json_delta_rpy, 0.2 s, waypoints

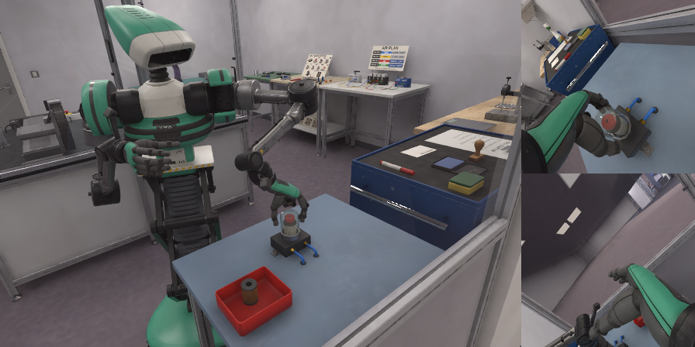R 420 36 353, 16 99 -4, 98 -15 8, 96, tips 15 -12 123, 21 106 124, 4 106 125, -13 107 122, -28 104 102. L 426 331 95, 1 -2 -100, 5 -100 2, 63, tips 16 -8 124, 23 -85 126, 6 -86 125, -10 -40 66, -22 -39 60. Base. Camera 1204 127 611, -90 15 -41, 20 98 -7

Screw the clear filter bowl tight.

{"right": {"position": {"x": -0.5, "y": 0.1, "z": 0.1}, "thumb": {"thumb_x": 0.0, "thumb_y": 0.1, "thumb_z": 0.0}}, "left": {"position": {"x": -1.1, "y": 0.4, "z": -0.1}, "rotation": {"roll": 0.1, "pitch": 0.3, "yaw": 0.0}, "grip": 0.66, "thumb": {"thumb_x": 0.3, "thumb_y": 0.2, "thumb_z": 0.0}, "index": {"index_x": 0.0, "index_y": 0.2, "index_z": 0.0}, "middle": {"middle_x": 0.0, "middle_y": -0.2, "middle_z": 0.0}, "ring": {"ring_x": 0.0, "ring_y": 0.1, "ring_z": 0.0}, "little": {"little_x": 0.2, "little_y": 0.0, "little_z": 0.1}}, "base": {"forward": -0.2, "left": 0.0, "turn_left": 0.0}}
